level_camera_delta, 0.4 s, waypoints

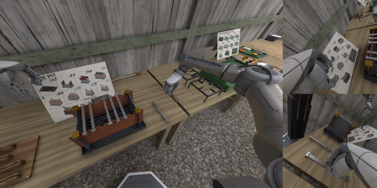R 216 538 530, 3 100 -4, -89 1 -45, 6, tips 16 38 135, 26 60 136, 6 61 135, -11 62 131. L -481 299 329, 0 100 0, -19 0 -98, 40, tips 14 -23 134, 25 -78 135, 7 -79 136, -11 -79 131. Base. Camera 598, 0 72 69, 100 0 0

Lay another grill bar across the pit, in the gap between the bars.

R485402491500500500494t503527489i496484493m500493497r500497499 L500500500500500500499t500500500i500501500m500500500r500501500 B500500500
